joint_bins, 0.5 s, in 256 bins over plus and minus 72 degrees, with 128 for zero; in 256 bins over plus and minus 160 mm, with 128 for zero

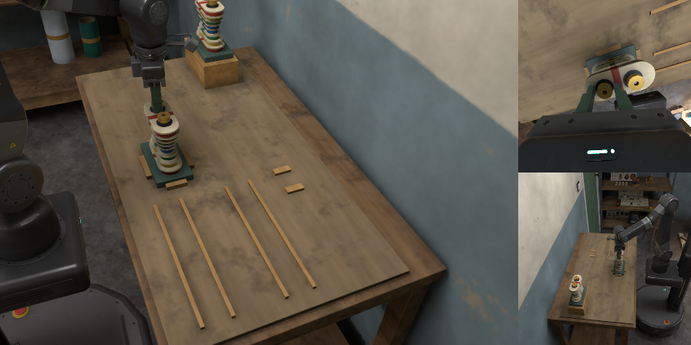R joints -30 12 100 0 68 -139, 398 121 178, 0 0 -100, -18 -98 0, 37. Torso joints 372. Camera 250 -843 823, 29 69 -67, 93 -36 4

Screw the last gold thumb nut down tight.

128 128 128 128 128 157 32 128
